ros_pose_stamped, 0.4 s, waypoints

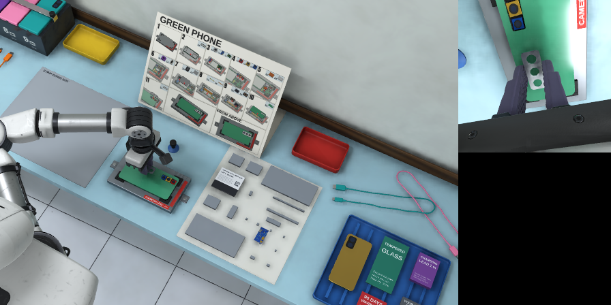R 658 -17 58, -1 -1 -100, -100 -4 1, 19. Base. Camera -31 -568 1627, 46 20 -86, 46 -89 4
pose: {position: {x: 0.6582, y: -0.0170, z: 0.0584}, orientation: {x: 0.720, y: -0.694, z: 0.000, w: 0.006}}
gripper: {position: 0.0195}
base: {forward: 0.0000, left: 0.0000, turn_left: 0.000}

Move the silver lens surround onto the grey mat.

pose: {position: {x: 0.6388, y: 0.1098, z: 0.0522}, orientation: {x: 0.715, y: -0.700, z: -0.001, w: 0.006}}
gripper: {position: 0.0137}
